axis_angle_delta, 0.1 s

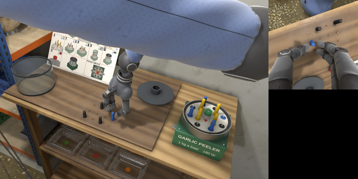R 574 -173 70, -9 17 -98, 0 99 17, 22, tips 0 -23 177, 15 22 178, -15 21 178. Camera 114 -702 752, 57 53 -63, 72 -69 7

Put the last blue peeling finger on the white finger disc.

position: 0.0 0.0 -1.3; rotation: 0.09 -0.99 0.10 0.1; gripper: 1.5; thumb: 0.0 0.4 0.0; index: 0.0 -0.4 0.0; middle: 0.0 -0.5 0.0
